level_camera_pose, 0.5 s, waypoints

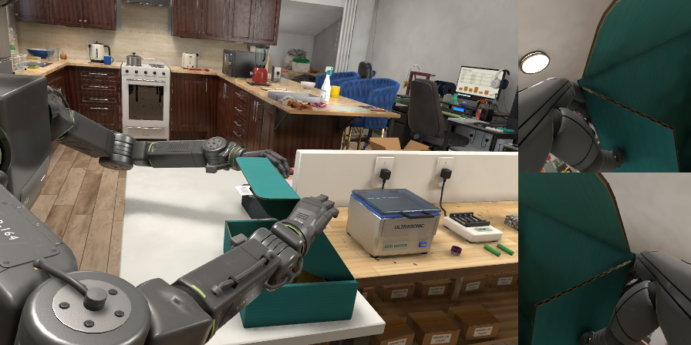R 131 315 670, 41 58 70, 33 -81 48, 53, tips 10 6 104, 17 72 105, 3 71 105, -11 67 102, -23 68 92. L 75 315 908, 68 58 -45, -51 81 28, 32, tips 9 -16 104, 18 -63 105, 3 -59 105, -10 -56 102, -23 -58 91. Base. Camera 1302, 3 31 95, 100 -9 0
R533579418541558570533419548053t500500500i500500500m500500500r500500500l500500500 L519579477568558455449581528032t500500500i500500500m500500500r500500500l500500500 B500500500

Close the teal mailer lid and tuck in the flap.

R527585416552545573515412544052t503502501r500501500 L513585476579545457467589532031t503499501i500501500
